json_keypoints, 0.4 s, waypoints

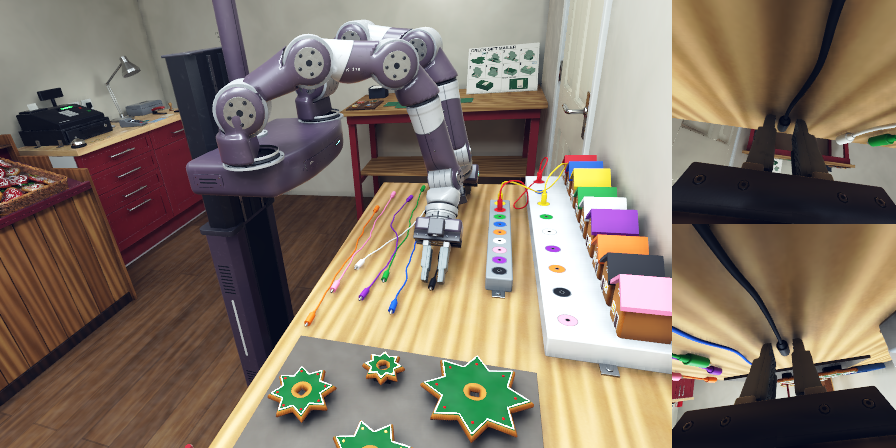R 429 -181 868, -2 -71 -70, 100 -3 0, 22. L 446 314 869, 2 71 -70, -100 4 1, 22. Base. Camera 543 -915 1359, -36 83 -43, 93 34 -11
{"right": {"points": [431.9, -96.0, 952.8, 408.0, -180.5, 868.4, 450.5, -181.8, 868.4]}, "left": {"points": [443.0, 228.8, 952.8, 424.8, 315.1, 868.8, 467.0, 313.3, 868.3]}, "base": [0.0, 0.0, 0.000]}

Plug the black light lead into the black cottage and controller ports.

{"right": {"points": [432.6, -96.2, 951.4, 419.0, -180.8, 866.8, 439.5, -181.4, 866.6]}, "left": {"points": [443.5, 228.4, 951.9, 436.2, 314.2, 867.7, 456.4, 313.3, 867.5]}}
